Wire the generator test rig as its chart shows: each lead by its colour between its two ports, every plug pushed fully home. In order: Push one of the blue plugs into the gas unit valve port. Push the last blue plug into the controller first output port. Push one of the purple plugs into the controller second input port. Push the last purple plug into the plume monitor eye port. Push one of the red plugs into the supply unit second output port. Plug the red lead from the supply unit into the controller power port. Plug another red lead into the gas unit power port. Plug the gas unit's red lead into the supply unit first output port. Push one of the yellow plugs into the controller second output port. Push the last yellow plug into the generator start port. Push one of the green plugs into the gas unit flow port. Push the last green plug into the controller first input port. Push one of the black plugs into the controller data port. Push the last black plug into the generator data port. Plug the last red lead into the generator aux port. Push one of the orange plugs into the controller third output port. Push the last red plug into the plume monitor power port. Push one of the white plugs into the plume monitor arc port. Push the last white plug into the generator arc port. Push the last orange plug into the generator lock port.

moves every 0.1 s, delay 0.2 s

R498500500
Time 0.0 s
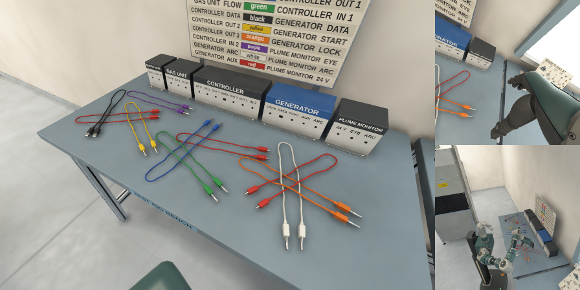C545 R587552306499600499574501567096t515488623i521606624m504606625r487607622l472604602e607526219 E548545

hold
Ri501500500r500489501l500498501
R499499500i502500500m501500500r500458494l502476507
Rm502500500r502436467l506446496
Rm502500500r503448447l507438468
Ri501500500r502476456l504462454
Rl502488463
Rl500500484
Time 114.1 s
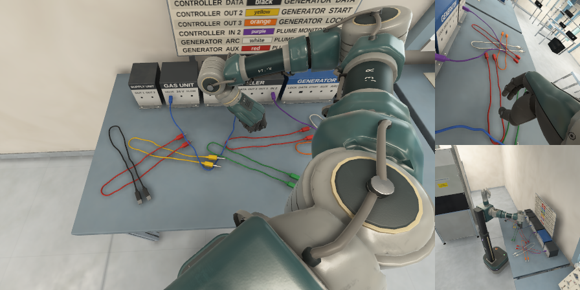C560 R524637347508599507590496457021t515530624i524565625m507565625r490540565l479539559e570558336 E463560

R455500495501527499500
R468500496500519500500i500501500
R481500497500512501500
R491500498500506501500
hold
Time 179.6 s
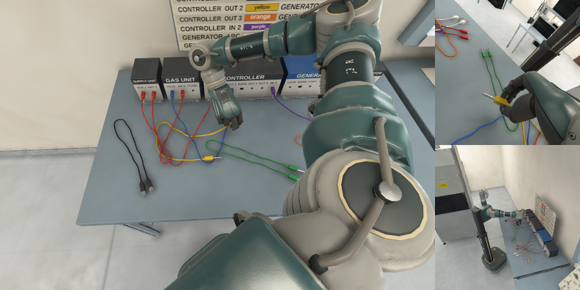C560 R514636350513599501547494412007t515534624i524558625m506556625r490543556l478541551e559555341 E463560

R522499520501467499500
R523500520501467499500
R523500520501467499500
R522500519500467499500e517494494
R520504518500469499500e517496492
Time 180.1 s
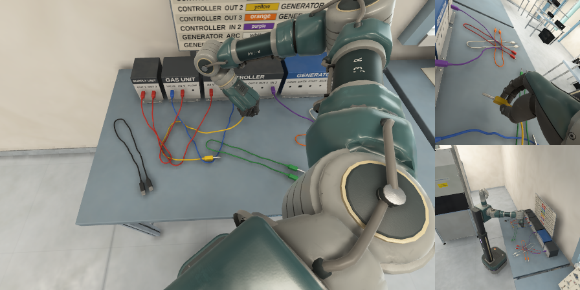C560 R526636362510599508589495455007t515534624i524558625m506556625r490543556l478541551e563553340 E463560

R518509516501473500500e517500491
R514515512501479500500e512502494
R509517508501486500500
R504515503501493500500
R502510500
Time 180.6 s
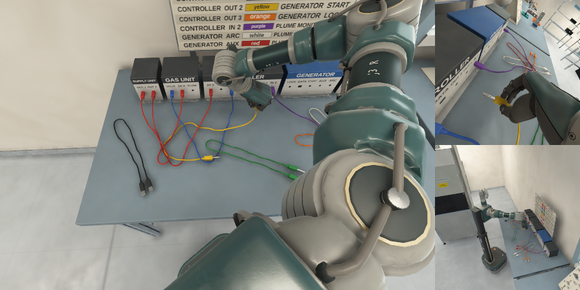C560 R535641371505599512600495501007t515534624i524558625m506556625r490543556l478541551e570552336 E463560

R500504499
R500501498500500500500
Rt501517494
hold
hold
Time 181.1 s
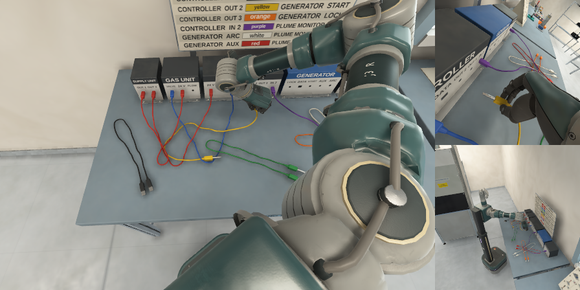C560 R536645372504599512600495505007t515534624i524558625m506556625r490543556l478541551e570554336 E463560

R500500503500502500500
R499501509499503500500
R499503518498505500500
R498504524498506499500
R499503524499505499500
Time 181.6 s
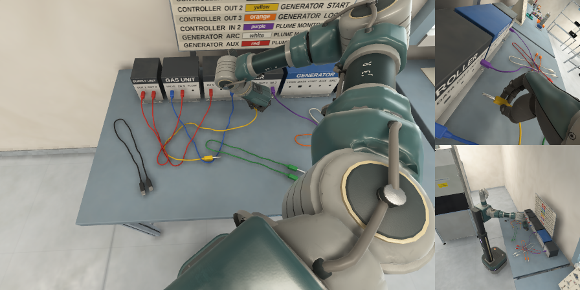C560 R536646375505599511600495502007t515535624i524558625m506556625r490543556l478541551e569554337 E463560

R499501520500503500500
R500499513
R499498508
R499499504
R499499502
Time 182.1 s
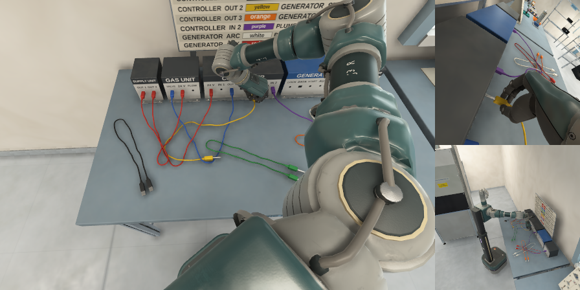C560 R536647385506599509600494495007t515535624i524558625m506556625r490543556l478541551e562555340 E463560

R500499500
hold
R500499499
hold
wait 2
R500499503t502519493i498490496
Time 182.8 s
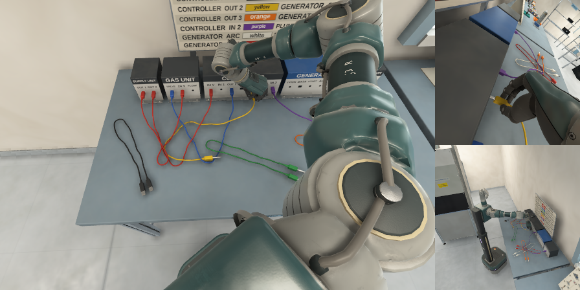C560 R536647387506599509600494496007t515535624i524558625m506556625r490543556l478541551e561556340 E463560

R500499508i498490497
R499499510
R498499510m499491496
R497499512
R497499512
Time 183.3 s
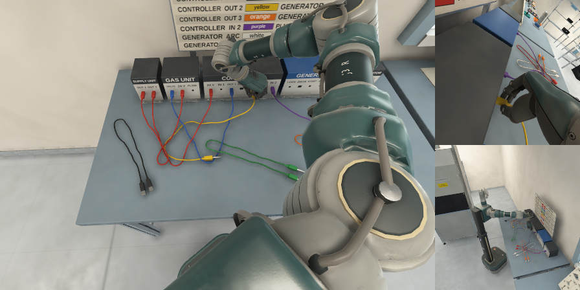C560 R535647391506599509600494495007t514535624i524558625m506557625r490543556l478541551e559556341 E463560

R498499514
R498500515
R498499510
hold
R499500501
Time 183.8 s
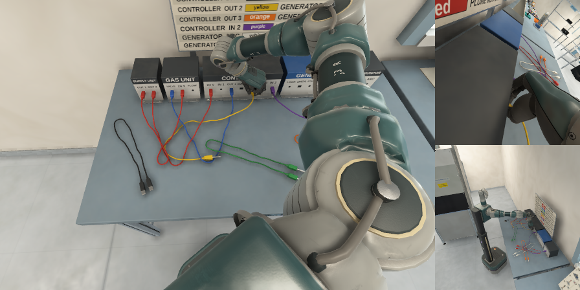C560 R535648395507599508600494495007t512535624i524558625m505557625r490543556l478541551e555557343 E463560

R500500496
R500499496
hold
hold
Rt502514495i498493497m500493496
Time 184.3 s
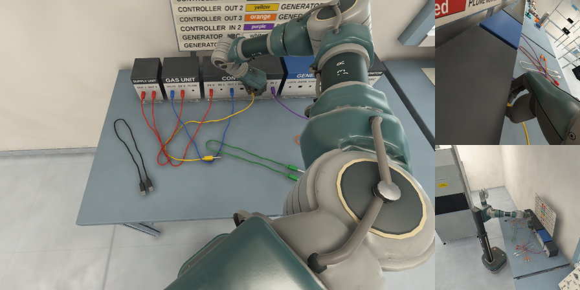C560 R535647393506599509600494495007t514535624i524558626m506557625r490543556l478541551e557557341 E463560

R499498497t500505499i499498499m500498499
R500495495t500499500i500501500m500501500
R500490492i500501500m500501500
R499481486500502500500t499498500i500501500m500502500
R496476479500504500500t500498500i500502500m500503500
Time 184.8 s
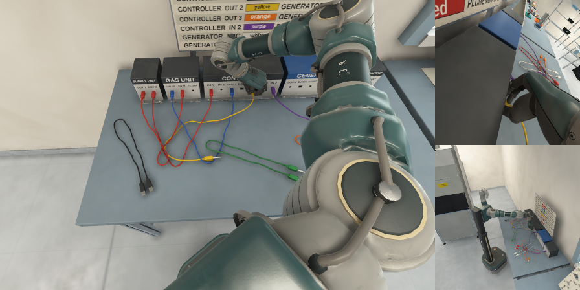C560 R535646392506599509600494496010t514533624i524559626m506557625r490543556l478541551e558556341 E463560

R488479472500510500500t500494500i500507500m500508500r500498504l500500502e504491499
R480485466500517500500t501496500i500506500l500499503e494495503
R470492460500524500500t501497500r500498507l501498506e485500506
R464497455500529500500r500500504l500499503e482503506
R462500452500532500500r500500504
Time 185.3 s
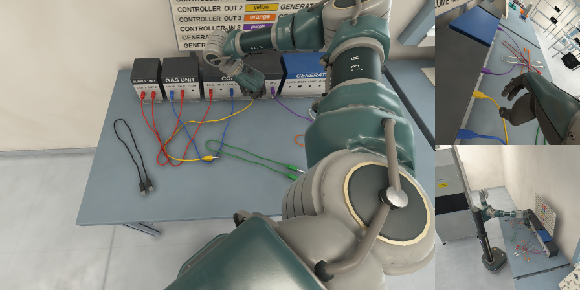C560 R529637379507599509597495477021t514529624i524565626m506565625r490541559l478541553e561552340 E463560

R461500451500533500500l500500502
R460500450500533500500m501500500r500500502
R460500450500533500500r500500502
R460501450500533500500l500500502
R461502451500533500500r500499501e490504502
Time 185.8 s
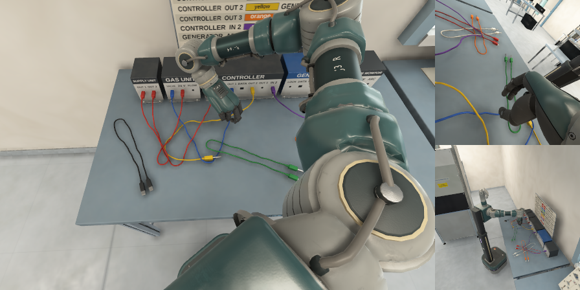C560 R509636354512599504568495427023t515528624i524566626m506566625r490541564l478540557e552555343 E463560

R463507454499531501500r500499501e493506501
R467513459499528501500l501500501
R475522469500522500500
R483527479500515500500
R491524488499508501500
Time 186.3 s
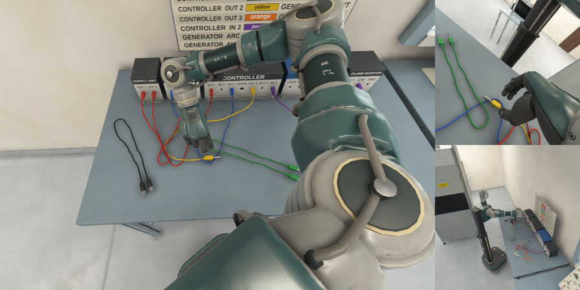C560 R490640330514599498520495402023t515528624i524566626m507566625r490540566l479540559e547559344 E463560

R497516495
R499508498
hold
hold
hold
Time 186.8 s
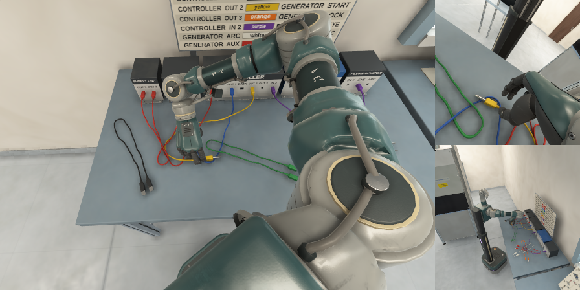C560 R487649326513599495510494401023t515528624i524566626m507566625r490540566l479540560e544564344 E463560

R503499499
R507500500501499500500
R510505501
R511509502
R507513501
R502515499
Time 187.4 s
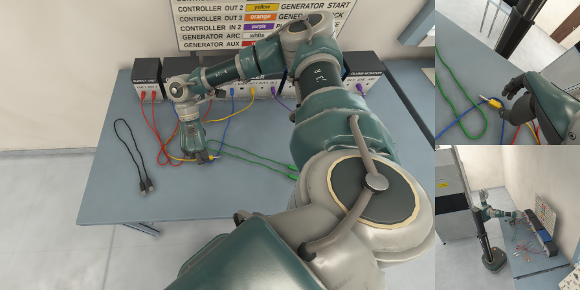C560 R490650327513599496511495401023t515528624i524566626m507566625r490540566l479540560e546564343 E463560

R500513498
R500509499
R500505499
R500502499
R500501499
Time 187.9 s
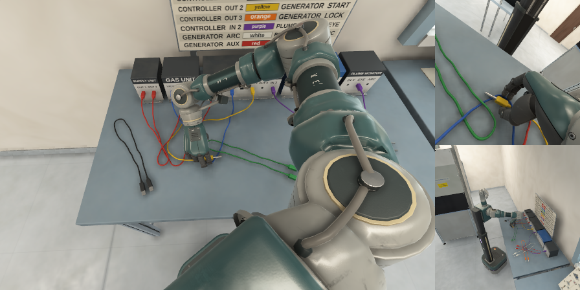C560 R491657327513599496511495401023t515528624i524566626m507566625r490540566l479540560e546567343 E463560

hold
Rm499500501
hold
Rt500502501i500496500m500498501
Rt500504500i500494499m500495500
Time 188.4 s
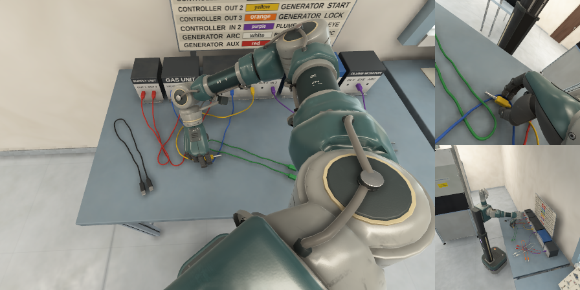C560 R491657327513599496511495401022t515528624i524566626m506565625r490540566l479540560e546568343 E463560

R500501499t500504500i500494500
Rt500505500i500495500m500495500
Rt500502500i500496500m500495500
Rt500499500i499494500m500499500
R500502500t500504499i499497499m500498499
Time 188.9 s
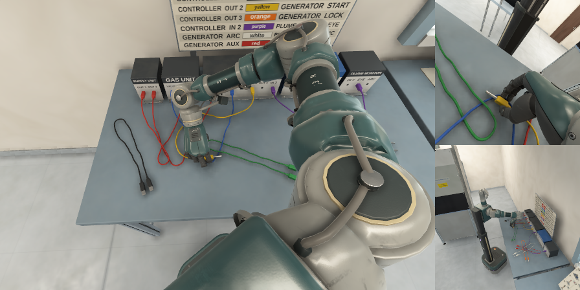C560 R491657327513599496511495401014t515532625i524559626m506562626r490540566l479540560e546568343 E463560

Rt501512497i499495498m500495498r500500498l500500498
Rt502518495i498493497m499492497r500500497
Rt502519494i498491497m499491497l501500497
R500500499r500500497
R500496499r500500497l501500498
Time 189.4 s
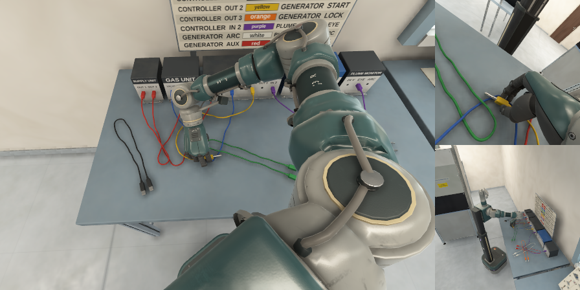C560 R491657327513599496511495401010t515534624i524558626m506560625r490540564l479540558e546568343 E463560

R501489500r500500497l500500498
R508480501r500500497l500500498
R516474503
R520478504m500492497r500501497l500501498
R518485503
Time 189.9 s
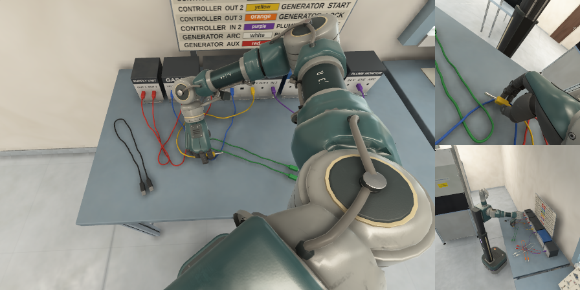C560 R494651328513599496511495401009t514534624i524558626m506559625r491540560l479540554e549565343 E463560

R511493502
R503498500500499500500t502518494r499501498l500501498
R500500499
hold
Ri498490497r500502499
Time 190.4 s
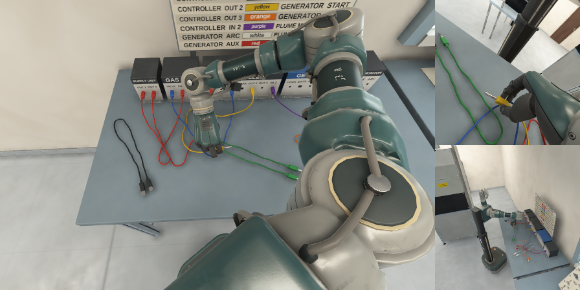C560 R500646330512599496511495401009t515534624i524558626m506559625r490541557l479541552e556562341 E463560

R500499498
R500495498
R500491499
R502484500500499500500e503491500
R507479502500497500500
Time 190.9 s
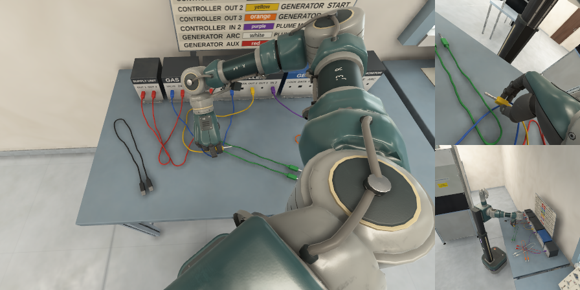C560 R500645330513599497511495401009t514534624i523558626m506559625r490543556l478542551e557561341 E463560

R517480507500492500500
R529486512500487500500
R541492517500482500500
R550497522500477499500
R555499524500475499500
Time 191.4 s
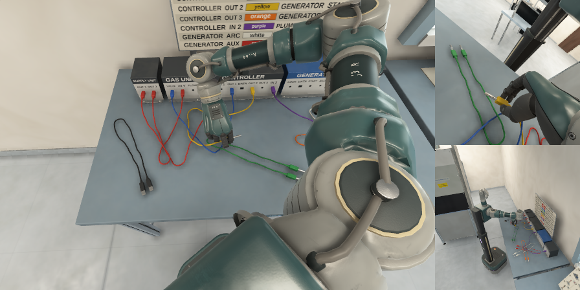C560 R509636334512599498526495404009t514534624i523558626m506559625r490543556l478542551e562556340 E463560

R556500524501474499500
R556500524501474499500e527495485
R556499525501474499500e527494483
R556499525501474499500
R557499525501474498500
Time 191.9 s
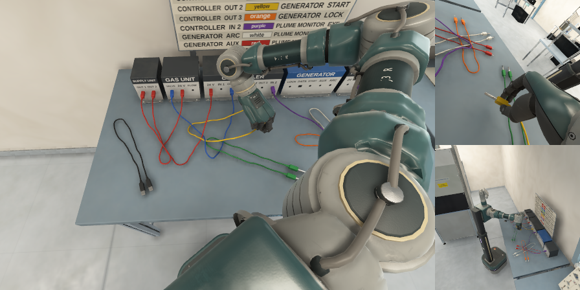C560 R539636348511599504567496425009t514534624i523558626m506559625r490543556l478542551e577554332 E463560

R557499525501474498500
R556500525500474499500
R556500525501474499500
R556500525501474499500
R554503523501476499500
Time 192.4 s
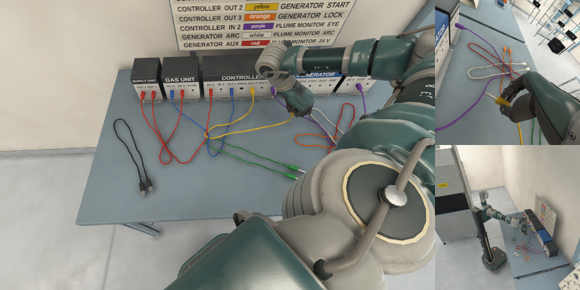C560 R569636362508599509593495464009t514534624i523558626m506558625r490543556l478542551e593554319 E463560

R548508520501478499500
R536514516501483499500
R523518511501489500500
R512515506501494500500
R504510501
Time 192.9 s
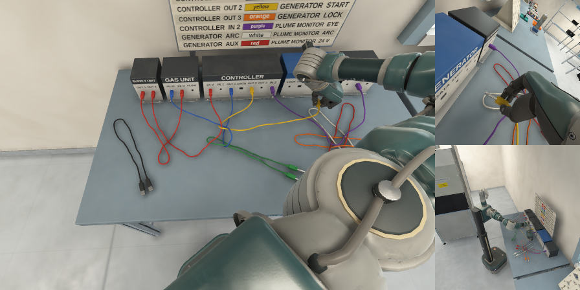C560 R593641374505599511600495501009t515534624i523558626m506558625r490543556l478542551e603554306 E463560

R500504499
hold
R500499499501500500500
hold
R499500500
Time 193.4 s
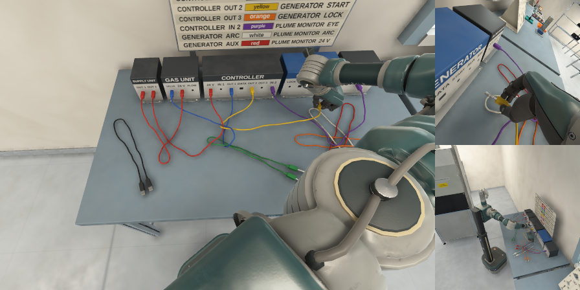C560 R595645375504599512600495504009t515534624i523558626m506558625r490543556l478542551e603554306 E463560

R499500504
R499501510499499500500
R498503520498499500500
R497503528497500499500
R497502527
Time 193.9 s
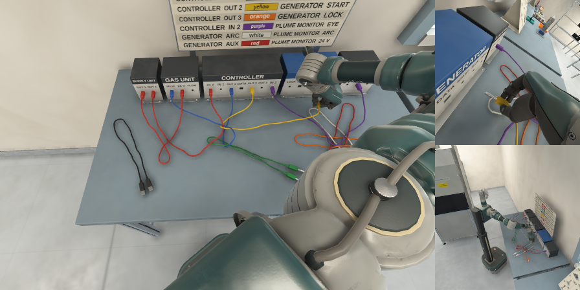C560 R595646378504599511600495505009t515534624i523558626m506558625r490543556l478542551e601554308 E463560

R498501522
R499499514
R499498508500499500500
R500498505
R500499503
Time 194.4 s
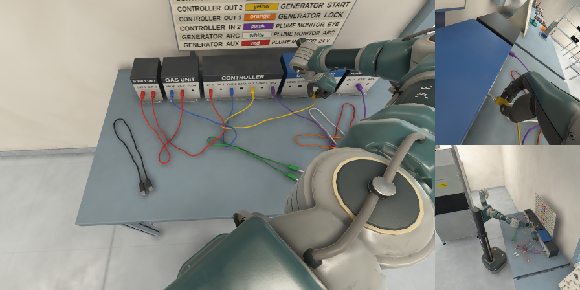C560 R594647390505599509600495505009t515534624i523558626m506558625r490543556l478542551e593555318 E463560

hold
hold
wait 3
R499498498
hold
hold
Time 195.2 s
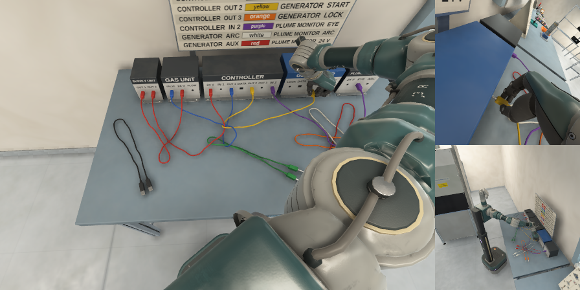C560 R594647391505599509600495506009t515534624i523558626m506558625r490543556l478542551e592556319 E463560

Rt500518494i499489496m500494498
hold
hold
hold
R499498503t501521492i497487495m499492496
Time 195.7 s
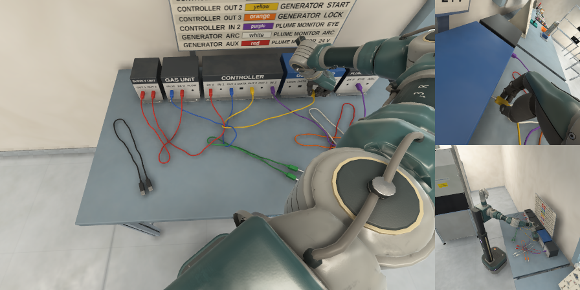C560 R594647391505599509600495506009t515534624i525558626m507558625r490543556l478542551e592555319 E463560

R499498507t502531486i496482492m499487493
R498498509t503533485
R497498510t503534484i496481491m499486493
R496498511
R495498512
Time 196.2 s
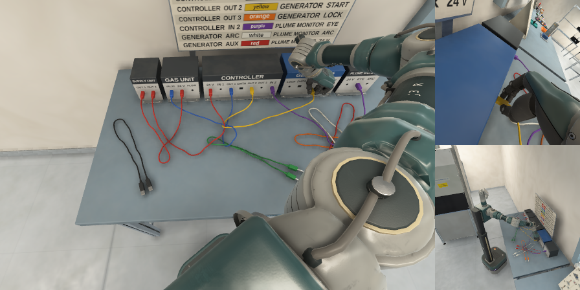C560 R594646394505600508600495505008t515534624i525557626m507558625r490543556l478542551e591556321 E463560

R495498514
R495498515t508535484i492483493m498488494
Rt510535484i492484493m498486493
hold
R496499504
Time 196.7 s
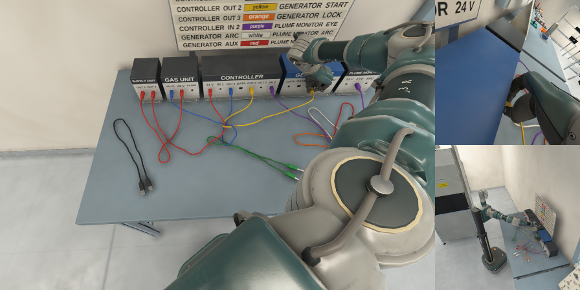C560 R594646398505600508600494504007t506534624i525556625m507557624r490543556l478542551e587557325 E463560

R497499499
R497499499501499501500
hold
hold
R497499503t511531487i498483493m497487494
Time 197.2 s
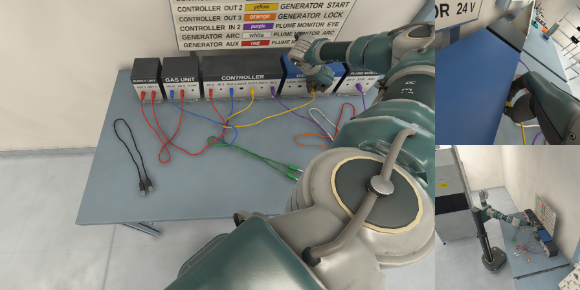C560 R594646397505600509600495505008t506534624i523557626m508557625r490543556l478542551e588556323 E463560

R497499505t510528489i498485494m497488494
Rt510526490i498486495m497489495
Rt510525491i497487495m498490495
R497499504t510524491
Rt510523492i497487495m500490495
hold
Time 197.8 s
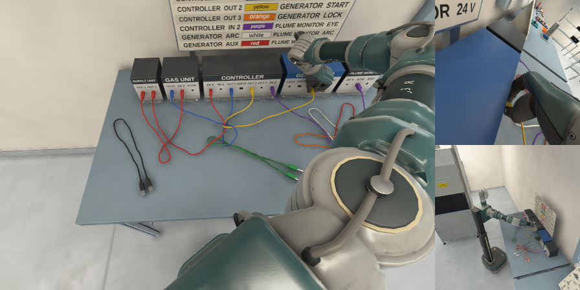C560 R594646398505600508600495505008t506534624i524557626m506558625r490543556l478542551e588556324 E463560

R497499505t510522493i497488495m500491496
R497499507
R496499507
Rm500492496
Rt509522493
hold
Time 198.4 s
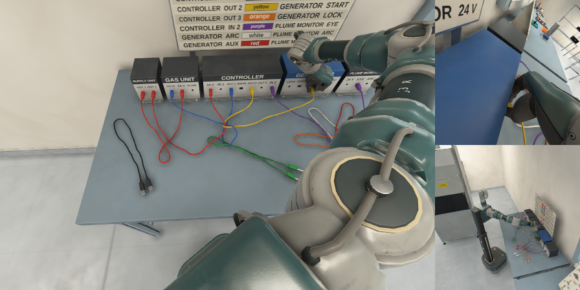C560 R594646399505600508600495505008t506534624i523557626m506557625r490543556l478542551e587557325 E463560

hold
R496499507
R495500509
hold
Rt507521493i499492497
hold
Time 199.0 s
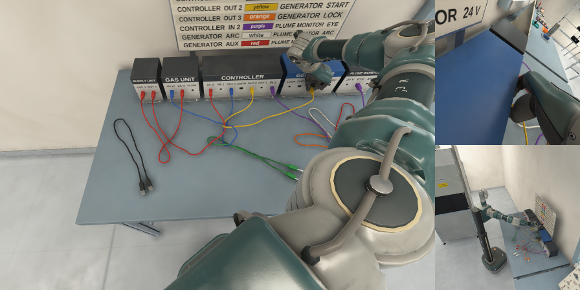C560 R593647400505600508600495504006t508535624i522554624m507558625r490543556l478542551e586557326 E463560

hold
R497499501
R498499498t505521493i500494498m499490496
R499499498
Rt503520493
